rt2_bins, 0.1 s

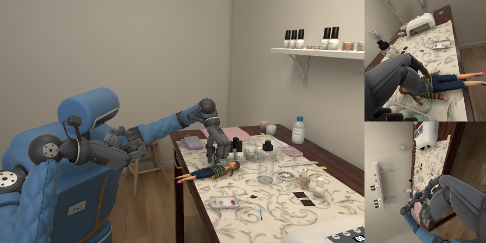R 514 -30 254, -15 97 18, 70 23 -67, 7, tips 17 29 108, 25 61 109, 6 44 75, -13 40 67. L 556 345 56, -7 -20 -98, -97 25 2, 10, tips 17 -26 124, 25 -61 125, 6 -44 75, -13 -40 67. Camera 1024 -525 502, -56 78 -28, 82 58 -1

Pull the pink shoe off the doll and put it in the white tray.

0 127 134 126 129 142 131 242 129 132 126 128 122 126 128 128 126 128 129 126 128 128 128 128 128 128 255 129 119 126 127 135 126 128 128 126 128 127 126
